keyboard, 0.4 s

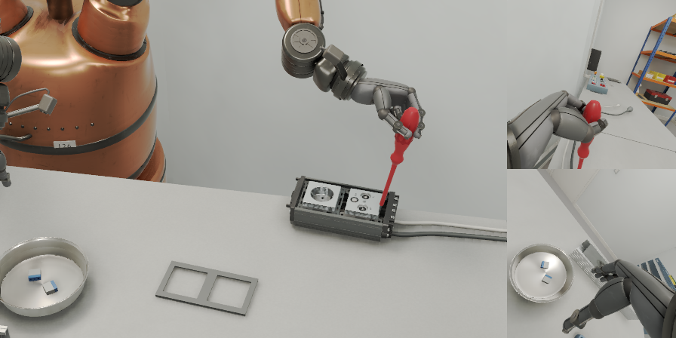R -385 844 930, 0 100 0, -16 0 -99, 81, tips 13 -10 103, 18 89 104, 3 90 105, -11 90 102. L 240 765 999, 31 42 -85, -95 5 -31, 0, tips 22 -30 103, 14 -47 104, 5 -38 51, -9 -36 47. Camera 987, 0 64 77, 100 0 0

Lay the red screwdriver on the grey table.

L> a4 r1 s1 x1 thumb -1 3 1 index -1 -2 1
